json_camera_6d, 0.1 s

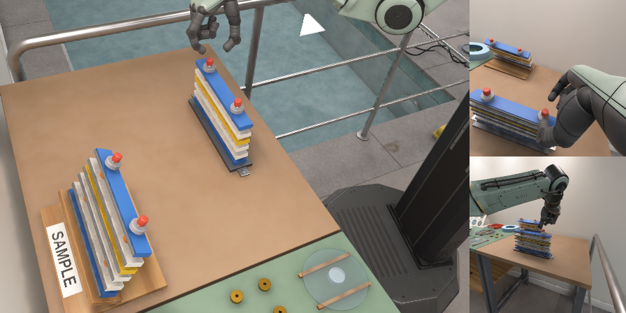R -46 -246 1029, -1 89 45, -90 19 -40, 26, tips 19 25 137, 21 88 139, 8 52 89, -14 48 79. Base. Camera 812, 9 -65 -75
{"arm": {"position": [-0.046, -0.246, 1.029], "rotation": [0.437, 0.412, -0.800, -0.900, 0.186, -0.395], "gripper": 0.026, "thumb": [0.019, 0.025, 0.137], "index": [0.021, 0.088, 0.139], "middle": [0.008, 0.052, 0.089], "ring": [-0.014, 0.048, 0.079]}, "base": [0.000, 0.000, 0.000]}

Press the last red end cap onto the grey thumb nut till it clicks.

{"arm": {"position": [-0.017, -0.275, 1.026], "rotation": [0.444, 0.405, -0.799, -0.882, 0.042, -0.469], "gripper": 0.037, "thumb": [0.017, 0.017, 0.139], "index": [0.020, 0.096, 0.140], "middle": [0.008, 0.052, 0.090], "ring": [-0.014, 0.049, 0.079]}, "base": [0.000, 0.000, 0.000]}
